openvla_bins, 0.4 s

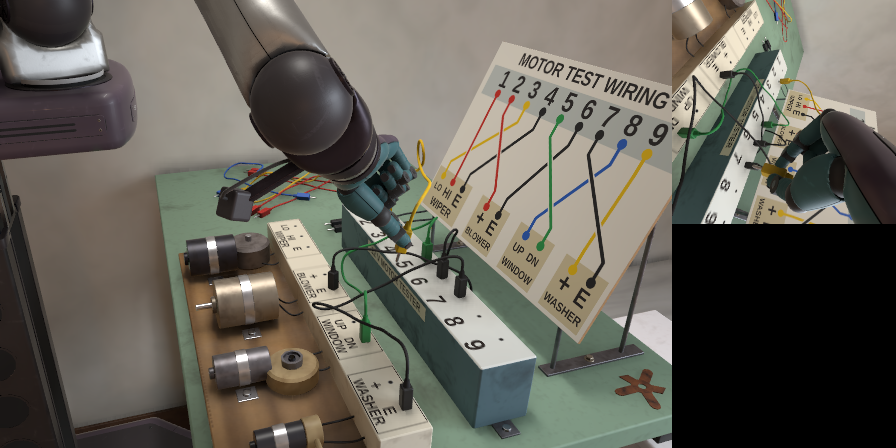R 69 8 640, 60 67 43, -16 -43 89, 0, tips 17 37 124, 16 58 125, 7 45 62, -10 44 55, -22 42 51. Base. Camera 489, 0 -90 -43

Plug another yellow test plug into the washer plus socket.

131 196 133 136 125 87 0 128 130 127 128 127 127 128 128 129 128 128 128 128 128 128 128 128 128
